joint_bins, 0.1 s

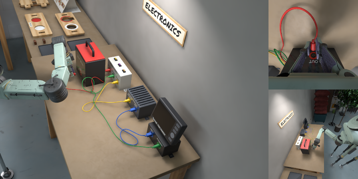R joints 44 101 -76 120 -86 94 -103, 665 119 58, 23 0 -97, 0 100 0, 16. Torso joints 591. Base. Camera 333 -1230 1146, 39 65 -66, 89 -44 10

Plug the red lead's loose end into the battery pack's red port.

127 128 127 123 127 128 124 0 128 128 128 128
